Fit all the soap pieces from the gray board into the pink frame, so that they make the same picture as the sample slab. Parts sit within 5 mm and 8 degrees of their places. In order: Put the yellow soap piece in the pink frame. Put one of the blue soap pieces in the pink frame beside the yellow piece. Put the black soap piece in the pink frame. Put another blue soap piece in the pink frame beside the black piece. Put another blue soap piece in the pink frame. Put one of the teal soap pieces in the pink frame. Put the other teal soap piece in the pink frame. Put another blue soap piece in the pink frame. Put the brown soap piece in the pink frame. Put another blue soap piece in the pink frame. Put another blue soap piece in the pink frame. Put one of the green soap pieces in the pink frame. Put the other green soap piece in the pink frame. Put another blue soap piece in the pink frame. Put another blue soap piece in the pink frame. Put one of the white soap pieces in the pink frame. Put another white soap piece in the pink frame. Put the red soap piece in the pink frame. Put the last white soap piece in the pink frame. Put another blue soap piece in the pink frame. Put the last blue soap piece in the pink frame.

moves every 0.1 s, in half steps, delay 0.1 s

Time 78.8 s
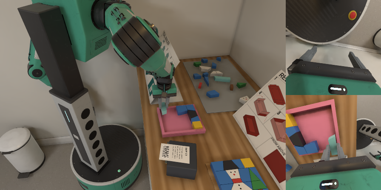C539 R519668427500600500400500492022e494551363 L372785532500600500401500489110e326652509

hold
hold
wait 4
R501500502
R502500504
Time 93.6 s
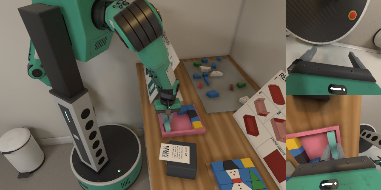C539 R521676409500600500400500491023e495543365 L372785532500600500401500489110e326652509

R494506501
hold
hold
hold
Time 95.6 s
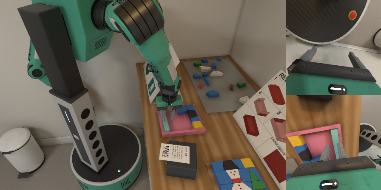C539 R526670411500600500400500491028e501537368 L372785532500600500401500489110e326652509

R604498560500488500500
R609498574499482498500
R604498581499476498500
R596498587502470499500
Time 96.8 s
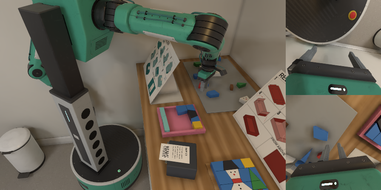C539 R581669470499600500440499420028e552563401 L372785533500600500401500489110e326652509

R540496622500422500500
R536496624500416500500
R532496621502412499500e544532596
R526498604502420499500
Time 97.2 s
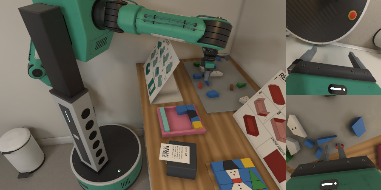C539 R590669496499600500497500400028e563572422 L372785533500600500401500489110e326652509

R519496583501434497500
R512502553502454499500
R510506531502470499500
R507510514502484499500
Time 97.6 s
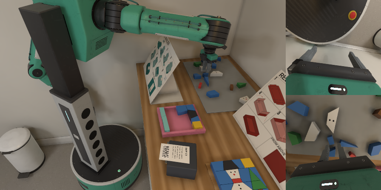C539 R594669512499600500537500407028e567574432 L372785533500600499401500489110e326652509

R504512507500494500500
R501508502500498500500
hold
hold
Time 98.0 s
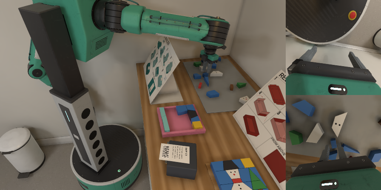C539 R596672514499600500545500411028e567576435 L372785533500600500401500489110e326652509

R496496497
hold
hold
hold
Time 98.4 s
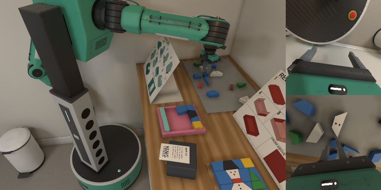C539 R596672514499600500545500411028e567576435 L372785533500600500401500489110e326652509

hold
hold
R496496497
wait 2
R497498499
hold
R497500499
R497506499
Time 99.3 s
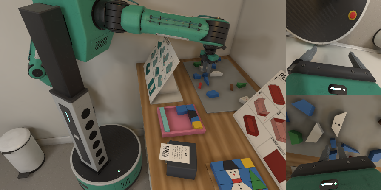C539 R596672513499600500545500410028e567576435 L372785533500600500401500489110e326652509

R496516497499498498500
R497522499
R497520499
R497512499
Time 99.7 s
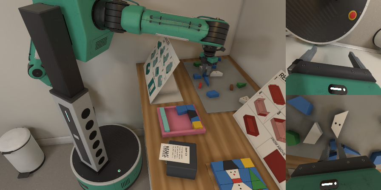C539 R595676513500600500545500411028e567577436 L372785533500600500401500489110e326652509

R497502499
hold
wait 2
R497498499500500500484
hold
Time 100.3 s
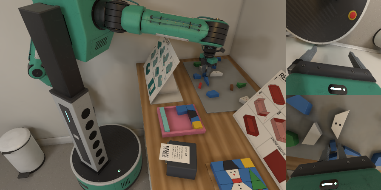C539 R595677513500600500545500411028e567578436 L372785533500600500401500489110e326652509

hold
hold
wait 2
R497466499500500500504
R497438499
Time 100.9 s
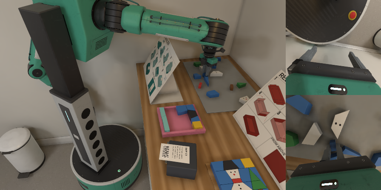C539 R595676513500600500545500411019e567577435 L372785533500600500401500489110e326652509

R494446492
R491472482500502500500
R481484460500504500500
R473486435500506500500
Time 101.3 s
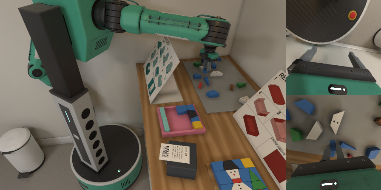C539 R594667511500600500545500410019e566573429 L372785533500600500401500489110e326652509

R462492407500508500500
R454496388500508500500
R452496380501510502500
R454498379501510502500
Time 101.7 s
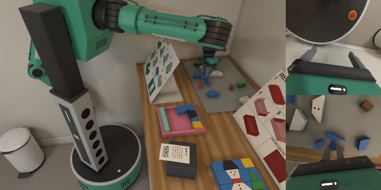C539 R586666490500600500539500408019e557567409 L372785532500600500401500489110e326652509

R454498379500510500500e442460413
R454498379500510500500e435462417
R451498381498512501500e432458423
R448498380498512501500e430456431
